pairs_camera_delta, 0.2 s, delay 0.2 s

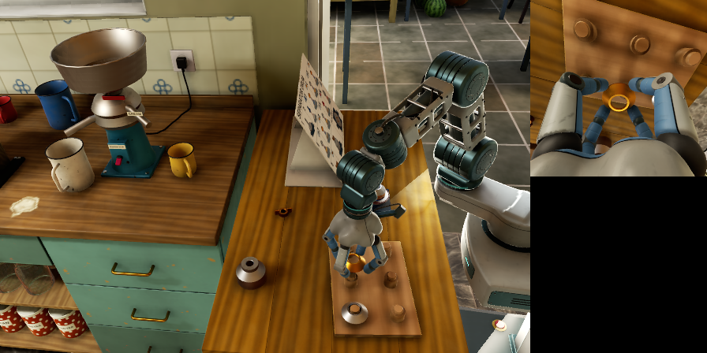R 204 194 1066, 7 78 63, -58 54 -61, 54, tips 0 -36 156, 36 0 157, 0 37 157, -36 0 157. Base. Camera 1769, -7 -77 -63

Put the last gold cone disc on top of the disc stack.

position x=+31 y=-76 z=+52 rotation rx=+0.1 ry=+0.0 rz=-0.2 grip=-15 thumb thumb_x=+0 thumb_y=+3 thumb_z=-1 index index_x=-8 index_y=+0 index_z=-2 middle middle_x=+0 middle_y=-6 middle_z=-2 ring ring_x=+8 ring_y=+0 ring_z=-2 | base forward=+0 left=+0 turn_left=+0.0
